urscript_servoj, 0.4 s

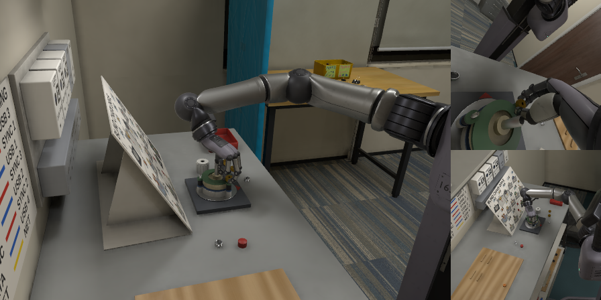R joints 111 74 57 63 -42 -106 -123, 394 -408 73, -4 12 -99, -38 92 12, 10, tips 12 28 104, 20 52 106, 4 49 105, -9 36 47. Torso joints 661. Base. Camera 872 263 546, -51 -74 -43, -83 56 4
servoj([1.9342, 1.2849, 0.9975, 1.1071, -0.7405, -1.8494, -2.1410])
rq_move(224)
set_thumb([0.012, 0.028, 0.104])
set_index([0.020, 0.052, 0.106])
set_middle([0.004, 0.049, 0.105])
set_ring([-0.009, 0.036, 0.047])
set_torso([0.661])
set_base([0.000, 0.000, 0.0000])

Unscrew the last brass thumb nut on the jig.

servoj([2.0497, 1.4958, 1.0164, 1.2937, -0.7603, -1.6264, -1.7328])
rq_move(204)
set_thumb([0.012, 0.024, 0.104])
set_index([0.020, 0.056, 0.106])
set_middle([0.004, 0.053, 0.106])
set_base([0.000, 0.000, 0.0001])
